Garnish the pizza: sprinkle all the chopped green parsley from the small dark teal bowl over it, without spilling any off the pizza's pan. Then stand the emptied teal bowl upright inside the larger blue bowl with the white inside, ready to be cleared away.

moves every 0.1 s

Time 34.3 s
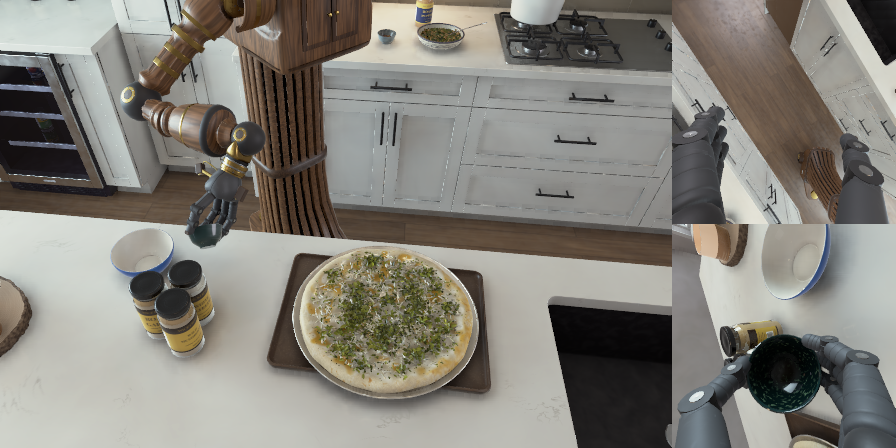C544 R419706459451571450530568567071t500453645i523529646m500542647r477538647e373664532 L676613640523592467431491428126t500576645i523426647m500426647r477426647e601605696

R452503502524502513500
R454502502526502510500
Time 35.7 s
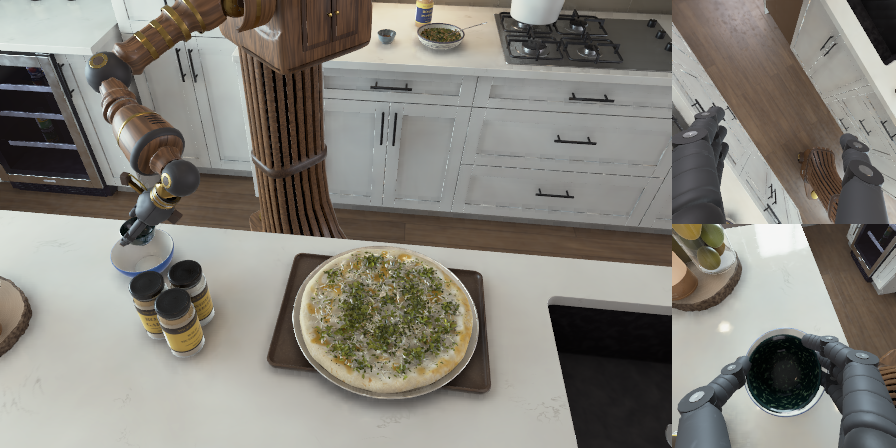C544 R381708462435575515522500597071t500453645i523529646m500542647r477538647e368640518 L676613640523592467431491428126t500576645i523426647m500426647r477426647e601605696

hold
hold
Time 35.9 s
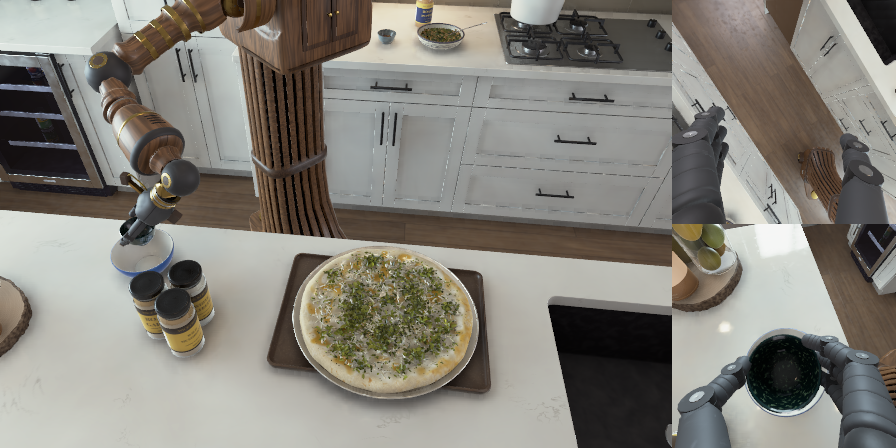C544 R381708462435574515523500597071t500453645i523529646m500542647r477538647e368640518 L676613640523592467431491428126t500576645i523426647m500426647r477426647e601605696

R495509501499500498500
R490518502499500496500
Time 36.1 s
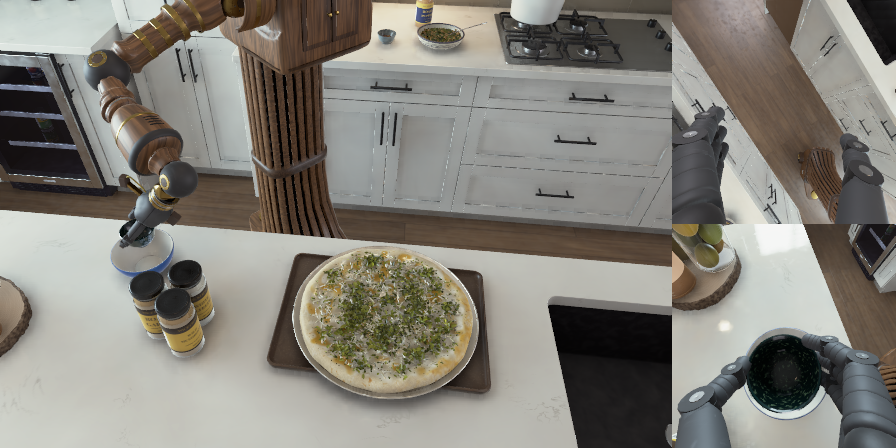C544 R379711462436576515522500597071t500453645i523529646m500542647r477538647e367639518 L676613640523592467431491428126t500576645i523426647m500426647r477426647e600605696

R489523502499500495500
R491526501498500493500
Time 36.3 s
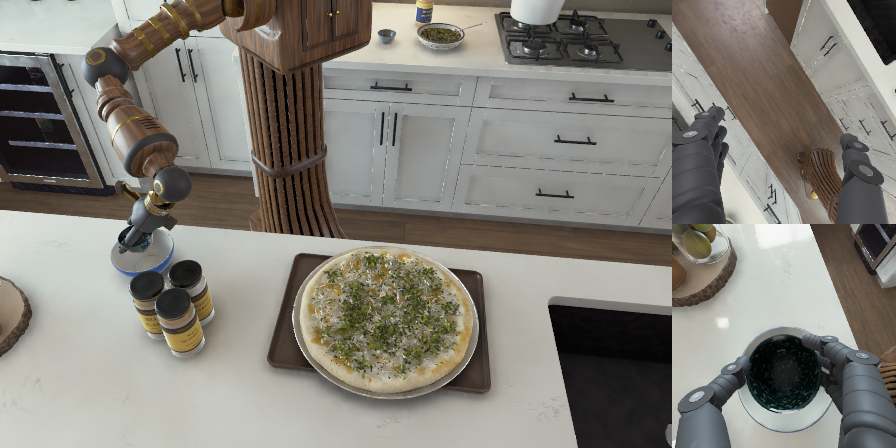C544 R377716463440579514523500597071t500453645i523529646m500542647r477538647e366638519 L676613640523592467431491428126t500576645i523426647m500426647r477426647e600605696

R494526501
R497523500499500498500
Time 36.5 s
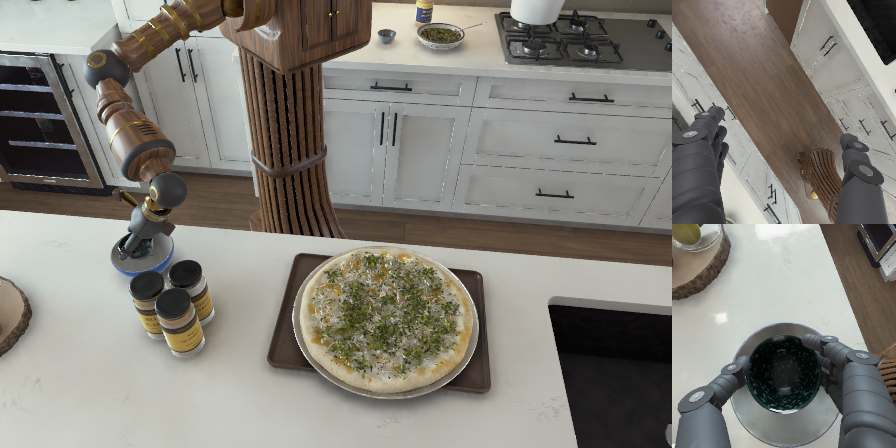C544 R376722463442580514523500597071t500453645i523529646m500542647r477538647e366640520 L676613640523592467431491428126t500576645i523426647m500426647r477426647e600605696

R500520500
R500518500
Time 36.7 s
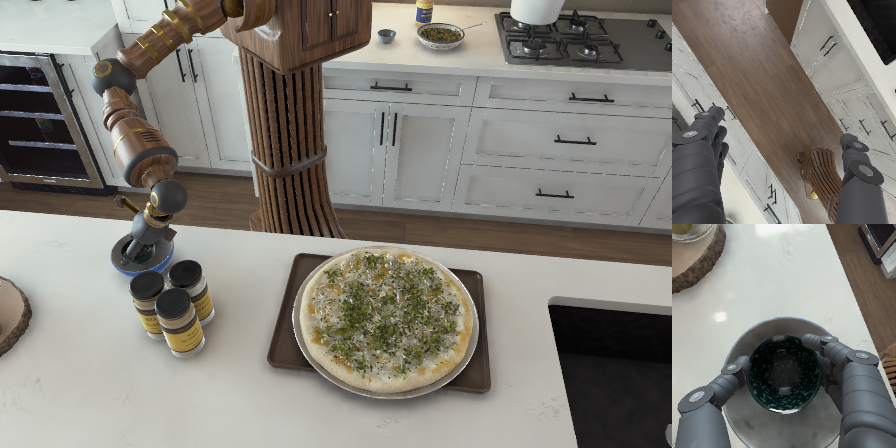C544 R376726463443581514523500597071t500453645i523529646m500542647r477538647e367646522 L676613640523592467431491428126t500576645i523426647m500426647r477426647e600605696

R500514501500499500500
R500510501
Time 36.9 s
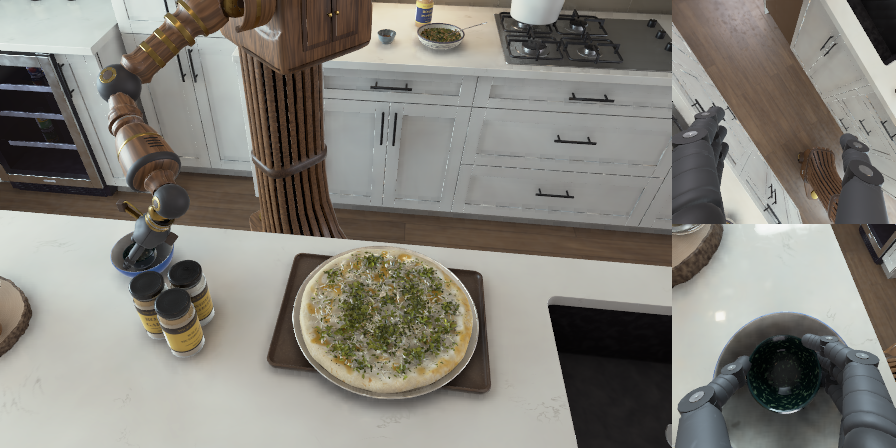C544 R376729463442581513522500597071t500453645i523529646m500542647r477538647e369651524 L676613640523592467431491428126t500576645i523426647m500426647r477426647e600605696

R500505500
hold
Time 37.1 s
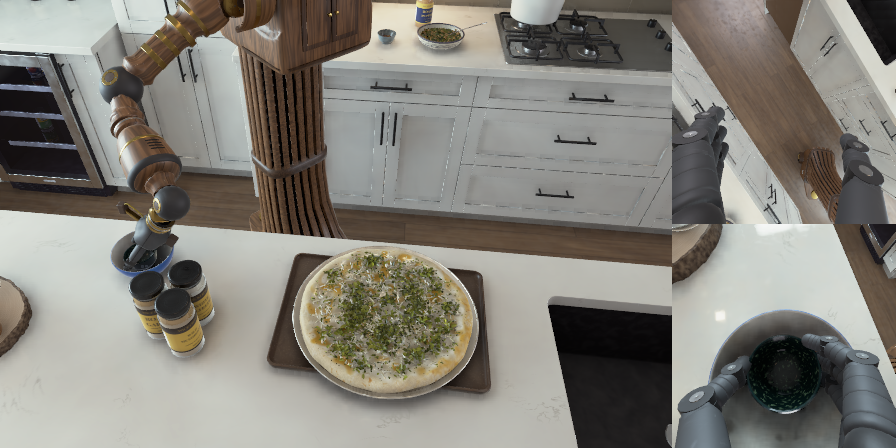C544 R376730463442581513522500598071t500453645i523529646m500542647r477538647e369652524 L676613640523592467431491428126t500576645i523426647m500426647r477426647e600605696

hold
Rt500511500m500490499r500492499
Rt500504500m500497500r500497500
R500500500t500499500i500501500m500501500r500501500
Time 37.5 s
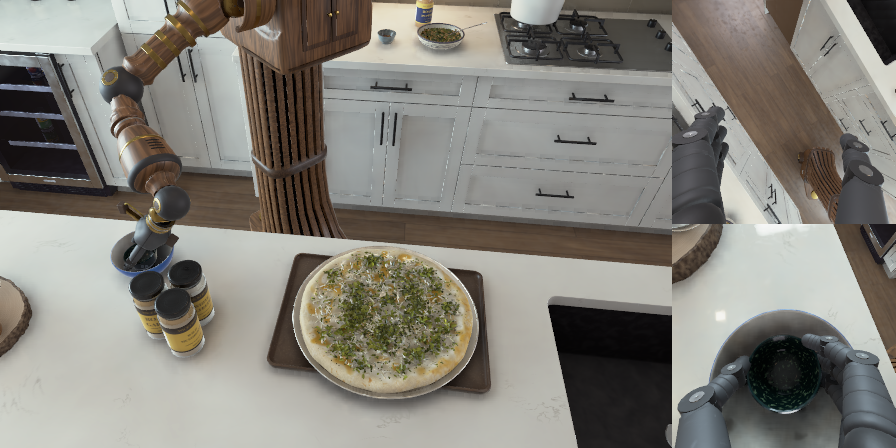C544 R376730463442581513522500598072t500453645i523529646m500543647r477538647e369652524 L676613640523592467431491428126t500576645i523426647m500426647r477426647e600605696

Rt500498500i500503500m500502500r500502500
Rt500497500i500504500m500503500r500503500
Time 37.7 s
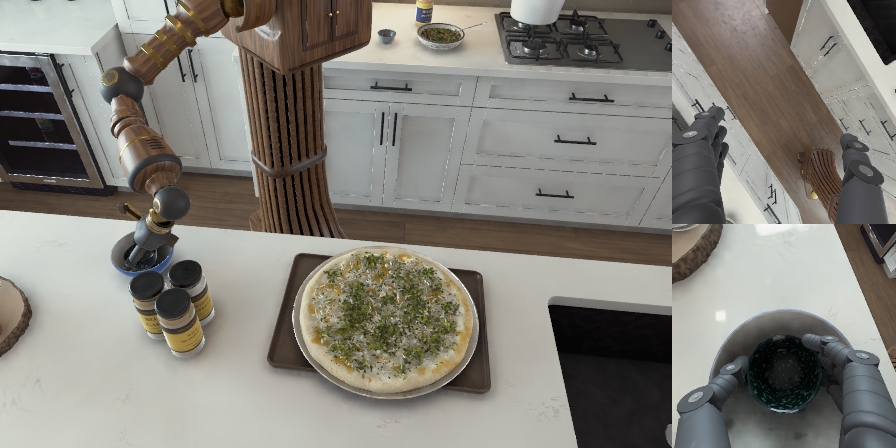C544 R376730463442581513522500598075t500452645i523530646m500544647r477540647e369653525 L676613640523592467431491428126t500576645i523426647m500426647r477426647e600605696

Rt500496500i500505500m500504500r500504500
Rt500495500i500513501r500507500
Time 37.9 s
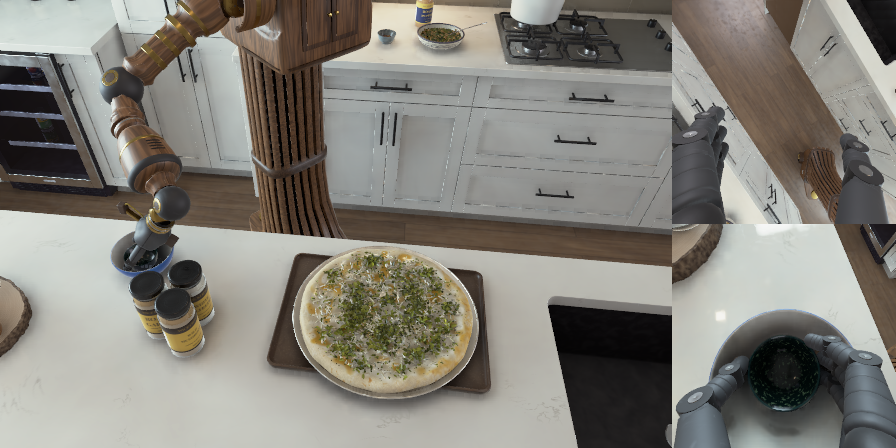C544 R376730463442581513522500598078t500450645i523532646m500546647r477542647e369653524 L676613640523592467431491428126t500576645i523426647m500426647r477426647e600605696

Rt500498500i500514501m500501500
Rt500499500i500511500
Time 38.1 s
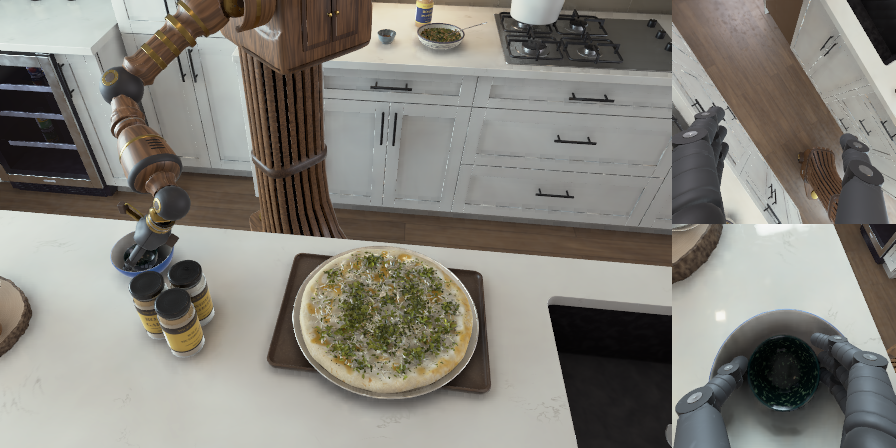C544 R376730463442581513522500598081t500449645i523541647m500547647r477545647e369653524 L676613640523592467431491428126t500576645i523426647m500426647r477426647e600605696

hold
R500499500i500503500
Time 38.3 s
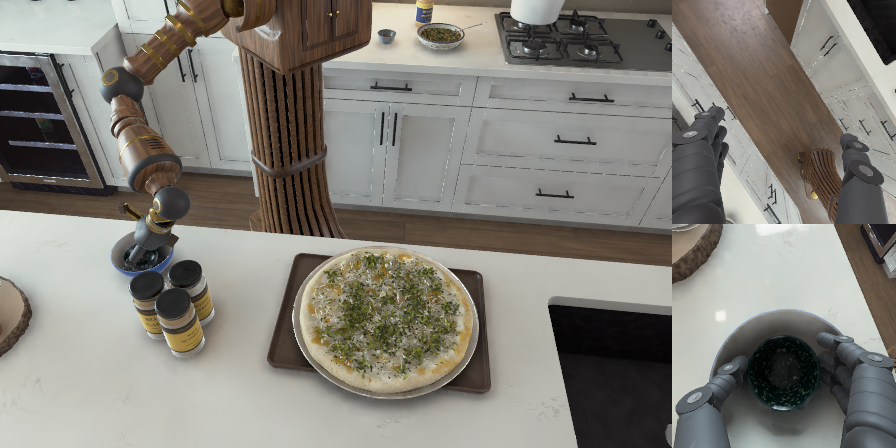C544 R376730463442581513522500598080t500449645i523546647m500547647r477545647e369653524 L676613640523592467431491428126t500576645i523426647m500426647r477426647e600605696

R501493500r500503499
R502486500r500503499
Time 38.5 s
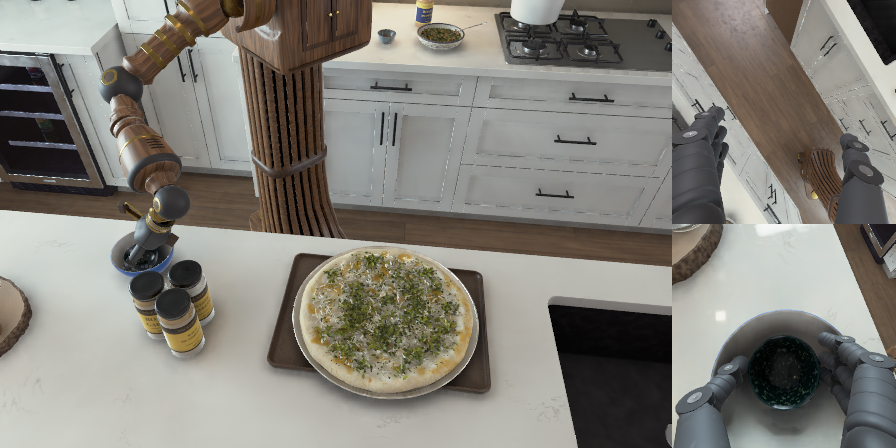C544 R376729463442581513522500598081t500449645i523547647m500547647r477546647e369651524 L676613640523592467431491428126t500576645i523426647m500426647r477426647e600605696

R503478500t500502500
R503472500r500499500
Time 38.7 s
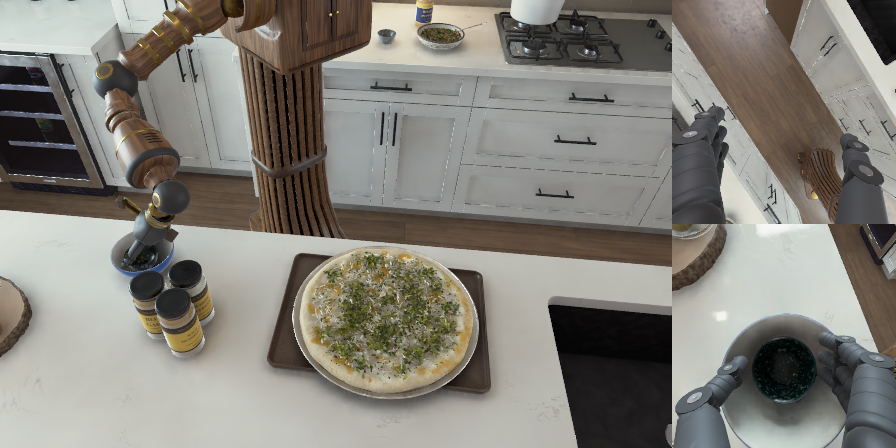C544 R377724462442581513522500598081t500449645i523547647m500547647r477548646e367646522 L676613640523592467431491428126t500576645i523426647m500426647r477426647e600605696

R504465499501500502500r500499500
R504460499502501505500
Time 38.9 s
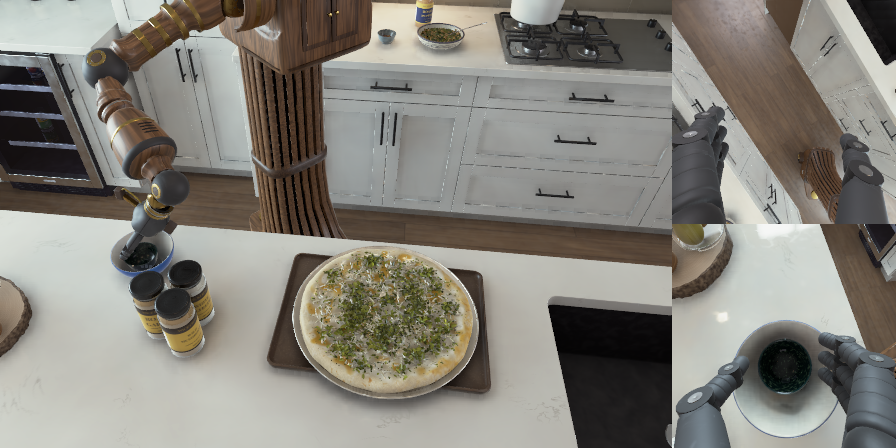C544 R378717462441580513522500598079t500450645i523547647m500547647r477547646e366637519 L676613640523592467431491428126t500576645i523426647m500426647r477426647e601605696

R502459499502501509500t500501500
R500463500503500512500
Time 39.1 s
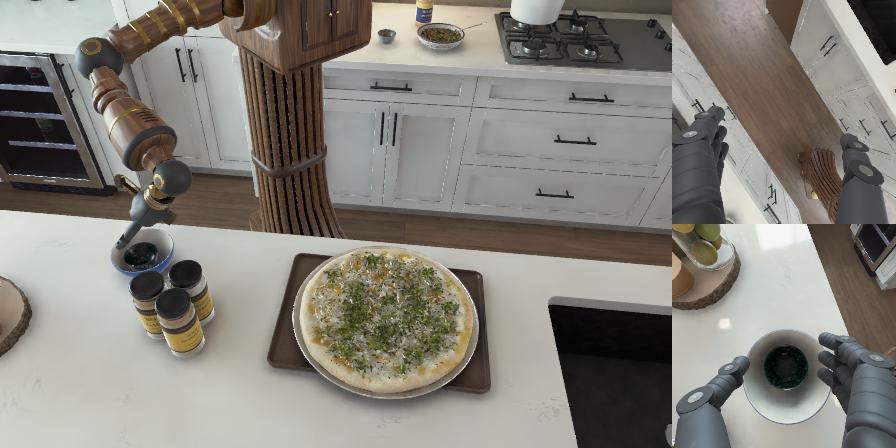C544 R378710462438577514522500597079t500450645i523547647m500547647r477547646e366631516 L676613640523592467431491428126t500576645i523426647m500426647r477426647e601605696

R497470501503500510500
R494478502502500507500
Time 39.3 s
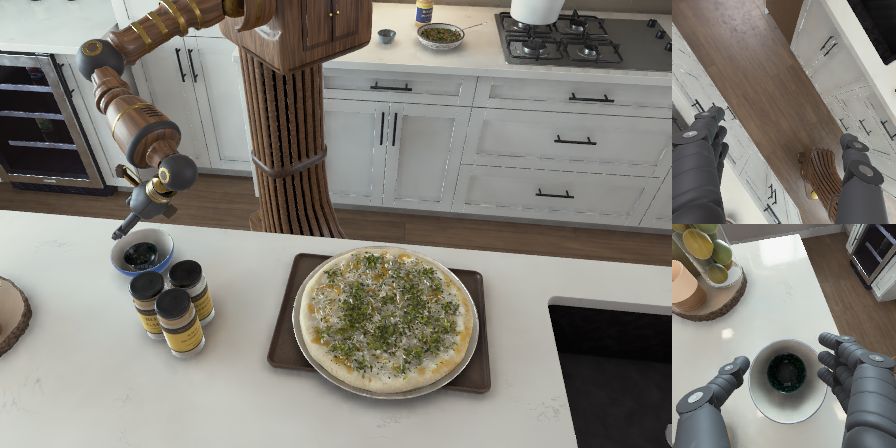C544 R378701462430570515522500598079t500451645i523547647m500547647r477547646e366631515 L676613640523592467431491428126t500576645i523426647m500426647r477426647e601605696

R495488502501500504500
hold
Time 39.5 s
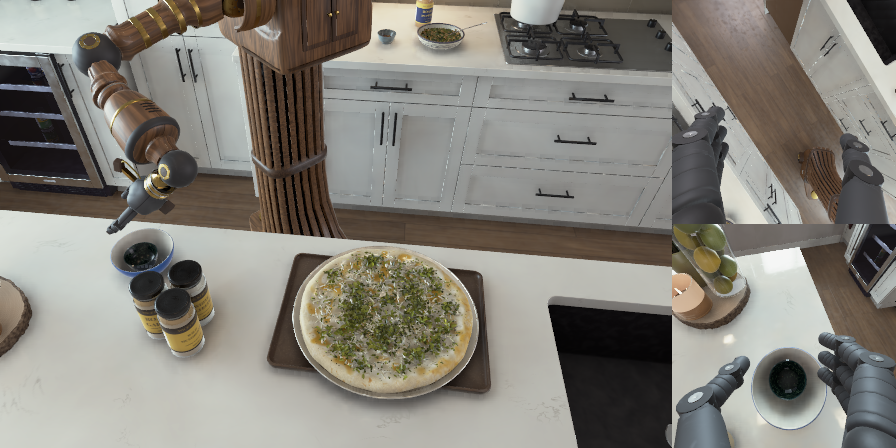C544 R377698462428568516522501598079t500451645i523547647m500547647r477547646e366627514 L676613640523592467431491428126t500576645i523426647m500426647r477426647e601605696

hold
hold
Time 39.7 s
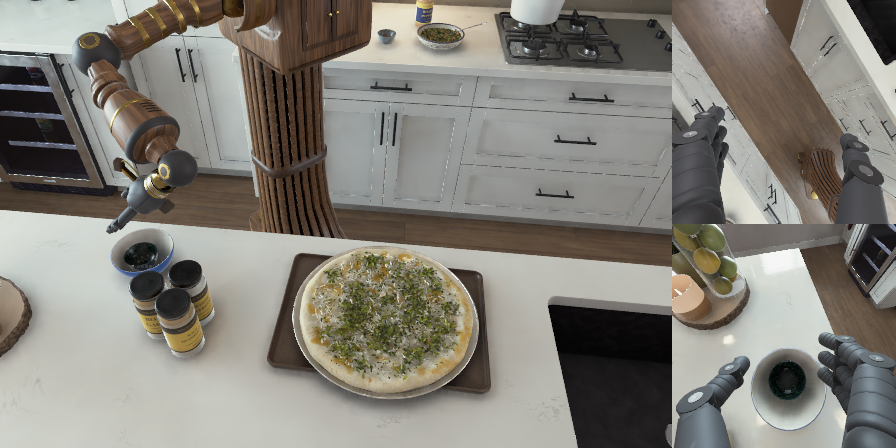C544 R377698463428568516522500598079t500451645i523547647m500547647r477547646e366627514 L676613640523592467431491428126t500576645i523426647m500426647r477426647e601605696

hold
hold
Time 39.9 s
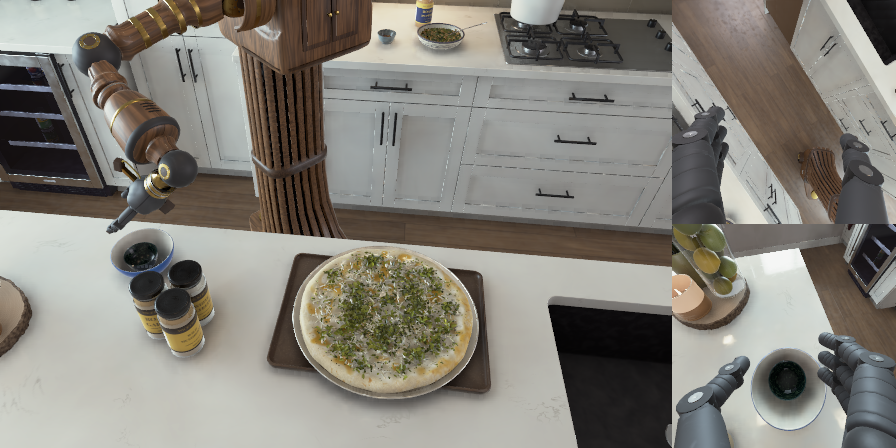C544 R377698463428568516522500598079t500451645i523547647m500547647r477547646e366628514 L676613640523592467431491428126t500576645i523426647m500426647r477426647e601605696

hold
hold
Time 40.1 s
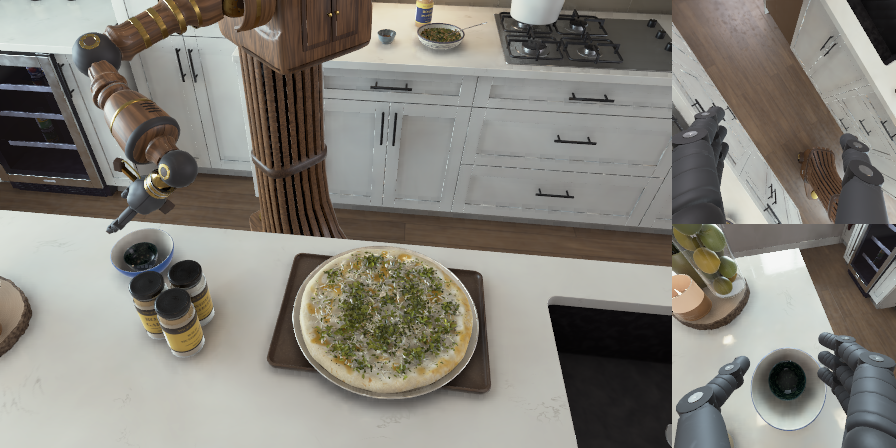C544 R377698463428568516522500598079t500451645i523547647m500547647r477547646e366628514 L676613640523592467431491428126t500576645i523426647m500426647r477426647e601605696

hold
hold
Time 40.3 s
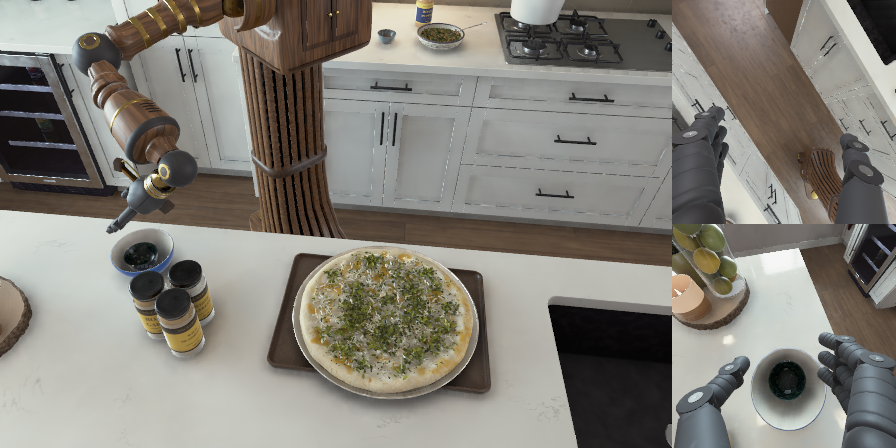C544 R377698463428568516522500598079t500451645i523547647m500547647r477547646e366628514 L676613640523592467431491428126t500576645i523426647m500426647r477426647e601605696

done
